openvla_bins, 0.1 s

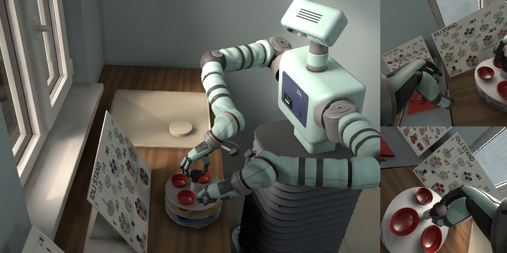R 18 148 1339, -5 81 58, -98 8 -19, 37, tips 13 15 105, 18 65 106, 3 65 105. L 61 205 1161, -16 56 81, 96 -11 26, 26, tips 13 -13 91, 13 -66 92, 6 -37 63. Base. Camera 1070, 5 -81 -58

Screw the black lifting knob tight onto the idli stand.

128 128 128 128 125 126 129 128 127 128 128 128 128 128 128 128 128 128 128 128 128 128 83 128 128 128 128 128 128 128 128 128 128 128 128
